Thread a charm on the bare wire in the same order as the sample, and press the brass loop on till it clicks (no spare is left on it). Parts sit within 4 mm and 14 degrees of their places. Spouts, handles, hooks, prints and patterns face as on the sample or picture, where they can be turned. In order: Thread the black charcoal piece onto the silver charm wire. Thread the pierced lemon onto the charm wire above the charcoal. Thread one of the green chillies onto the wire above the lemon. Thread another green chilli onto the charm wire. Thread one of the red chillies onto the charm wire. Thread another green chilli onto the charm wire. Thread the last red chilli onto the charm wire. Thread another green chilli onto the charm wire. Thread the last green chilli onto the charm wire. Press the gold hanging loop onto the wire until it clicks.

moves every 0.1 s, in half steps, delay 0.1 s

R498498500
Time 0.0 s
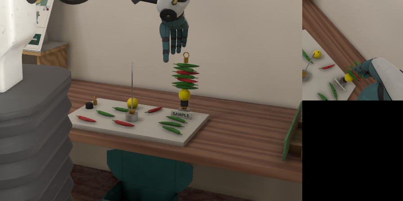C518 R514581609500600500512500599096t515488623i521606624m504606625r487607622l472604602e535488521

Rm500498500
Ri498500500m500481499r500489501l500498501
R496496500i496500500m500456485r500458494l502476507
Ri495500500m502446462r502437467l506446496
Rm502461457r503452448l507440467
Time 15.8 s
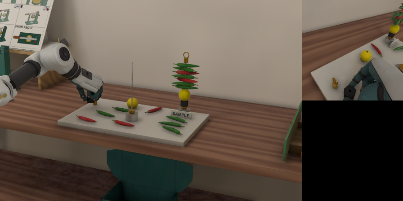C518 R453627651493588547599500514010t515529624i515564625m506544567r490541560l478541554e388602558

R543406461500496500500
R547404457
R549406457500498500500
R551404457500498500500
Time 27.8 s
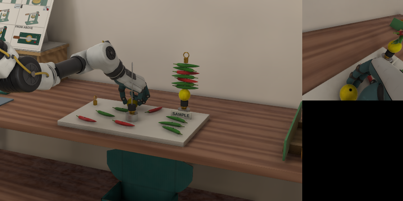C518 R488632653495593537599500514030t515523624i524568625m506569625r490540566l478539559e414588569

Rr500500497
Ri499492498m499492498r500500497l501501498
Rr500500497l501501498
Rr500500497l500501498
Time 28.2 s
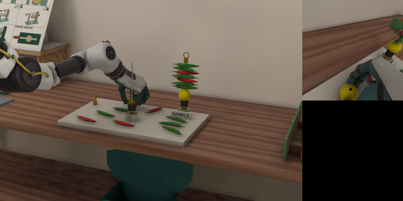C518 R487632653495593537599500514028t515525624i524567625m506568625r490540562l479540555e414588569

R496484500
R496470502500498500500t501514497r500501497l500500498
R491446505500496500500
R489424507498494500500r500501498l500501498
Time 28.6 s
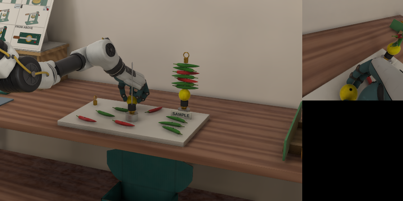C518 R487628654495593537599500515028t515525624i523567625m506568625r490541559l479540553e414588569

R490404503498492500500
R495396493500490500500r500501498l500501499
R501394476500488500500
R505400458500486500500
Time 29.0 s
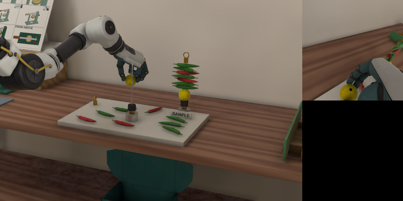C518 R486609654493593536598500520028t515524624i523567625m506568625r490542556l478541551e416586570

R508406443500486500500t500514497r499501499
R506416432500486500500
R505422424500486500500
R501432420500486500500
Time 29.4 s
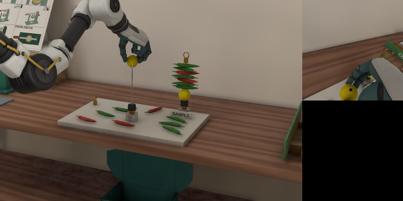C518 R488591641489593536595499530028t515524624i523567625m506568625r490543556l478542551e425585561

R501444424500488502500
R499458434500490502500
R499478456500492502500
R497494475
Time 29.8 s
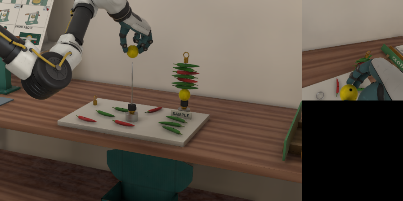C518 R488581626486593534593500538028t515524624i523567625m506568625r490543556l478542551e438581543

hold
hold
hold
hold
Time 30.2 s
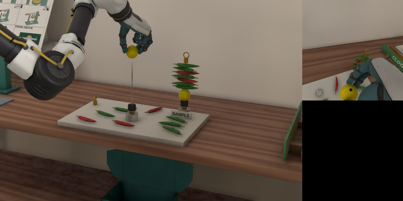C518 R488581625485593534592500539028t515524624i523567625m506568625r490543556l478542551e440579537

hold
R498500500
R500502500
R500506500
R500506500
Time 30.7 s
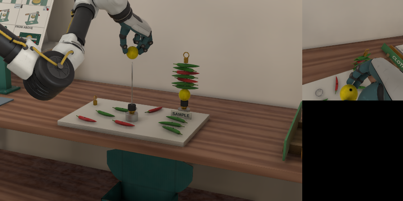C518 R488582625485593534592500539028t515524624i523567625m506568625r490543556l478542551e440580537

R498508500
R496506500
R496506500
R498506500
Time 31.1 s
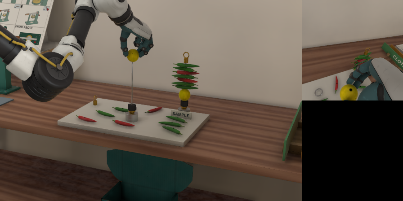C518 R489584625485593534592500539028t515524624i523567625m506568625r490543556l478542551e440580537

R498508500
R496508500
R496508500
R498510500
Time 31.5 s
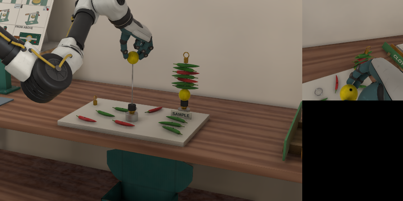C518 R489586625485593534592500539028t515524624i523567625m506568625r490543556l478542551e439581536

R498510500
R498510500
hold
hold
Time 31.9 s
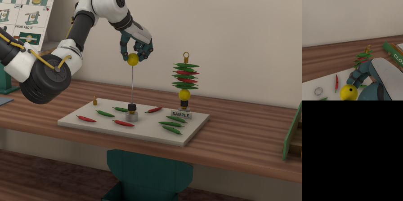C518 R489587625486593535592500539028t515524624i523567625m506568625r490543556l478542551e439582536

R496502502
hold
R496504500t500515496
R498514500
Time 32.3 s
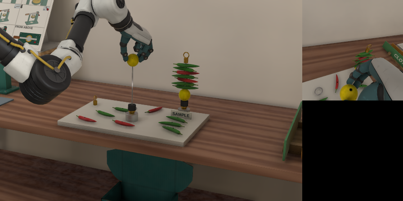C518 R489587625486593535592500539028t515524624i523567625m506568625r490543556l478542551e438582536

R498526500
R498540500
R498548500
R496552500
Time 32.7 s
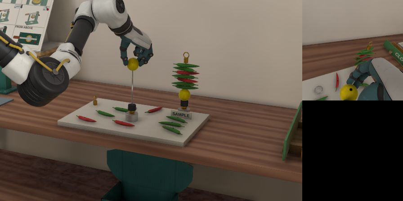C518 R489592625486593535592500539028t515525624i523567625m506568625r490543556l478542551e437583535

R496552500500500500500
R498554500
R498554500
R498554500
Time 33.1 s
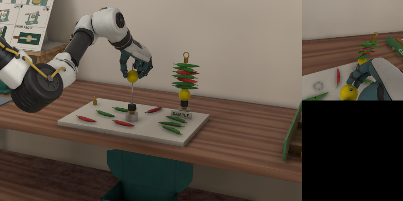C518 R489602625486593535592500539028t515525624i523567625m506568625r490543556l478542551e434587533

R496554500
R498554500
R498552500
R498548500
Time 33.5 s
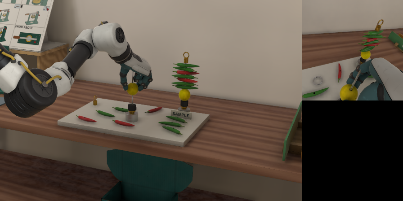C518 R489612625486593535592500539028t515525624i523567625m506568625r490543556l478542551e430590533

R498538498
R498522500
R498510500
hold
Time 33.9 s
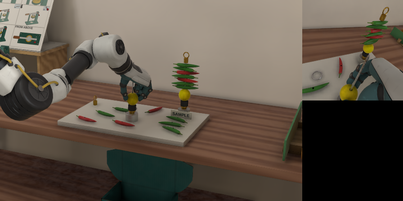C518 R489619625486593535592500539028t515524624i523567625m506567625r490543556l478542551e428592533

hold
Rt499508499i499496499m500496499
R498504500t499500500i500499500m500499500
Rt500498500i500502500m500502500
Rt500497500i500505500m500505500
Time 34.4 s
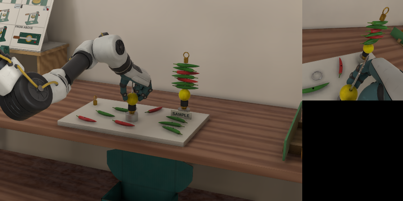C518 R489619625486593535592500539030t515522624i523567625m506568625r490543556l478542551e428592533

Rt500491500i500512500m500512500r500499502l500499502
R498496500t500487500i500515500m500513500r500498506l500499504
R498488498t500491500i500510500r500499505l500499503
R499478494t500497500i500504500l501499505
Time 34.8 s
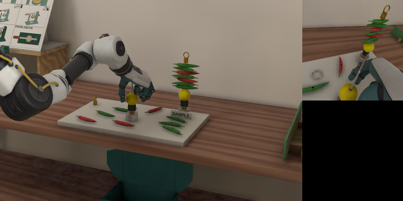C518 R489620625485593535592500539055t515512625i524581625m506581625r490541560l478540554e428592533

R502464486r500500502
R504456482t500501500r500500502l501499503
R504460484i500499500r500500502
R501470490r500500502l500500501
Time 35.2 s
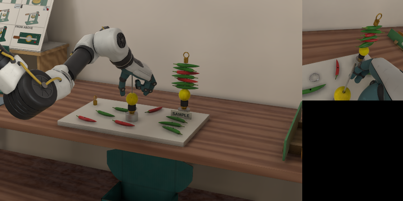C518 R490613622486593535592500539057t515511624i524583625m506583625r490541563l479539558e431589530

Rr500500502l500500501
R498492500r500500502
hold
R498496500r500499501
hold
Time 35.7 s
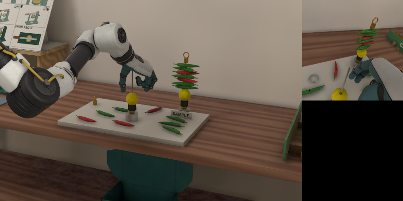C518 R490610621485593535592500539057t515511624i524582625m506583625r490540566l478539559e433588528

Rt500498501i499504501m500495498
Rt500491501i497512501m499482489
Rt500483500i495517500m499464469
Rt500481498i494515498m500469461
Rt501487497i495511497m501484465
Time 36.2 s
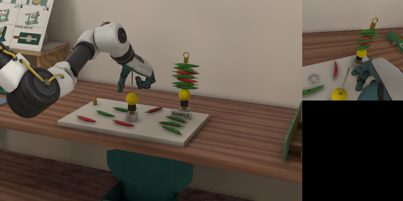C518 R490610621485593535592500539063t515497625i519598626m505552602r490540566l478539559e433587528

Rt500494498m501496481
Rm501499492
Rm500500497
hold
hold
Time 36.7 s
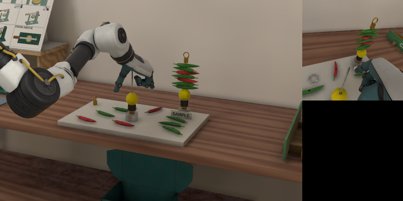C518 R490610621485593535592500539072t515488623i516606624m506544574r490540566l478539559e433587528

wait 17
R500486496t500506502i499494502
R501470492498498500500t500517502i499482502
R501444490i500484501
R501422490498496498500i500490500
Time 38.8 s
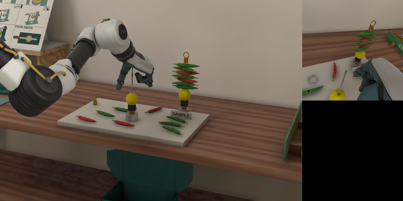C518 R491607620485593534592500540054t515500625i515592626m506544574r490540566l478539559e435586527

R498406498496494498500t500508499i500491499
R493404509494492497500t500510500i500489500
R485424530494492497500t500510500i500489500
R476454550494492497500t500510500i500488500
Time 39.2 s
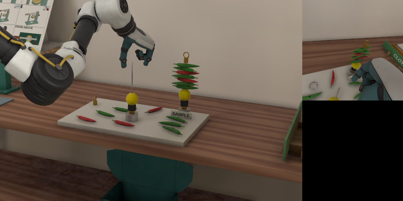C518 R490589620486594531590500543035t515512625i515579625m506544574r490540566l478539559e441579528

R466488571492492497500t500509500i500495500
R460518584492490497500t500509500i500494500
R458544586494490495500t501502499i501494499
R463562576494492495500t500503500i500497500
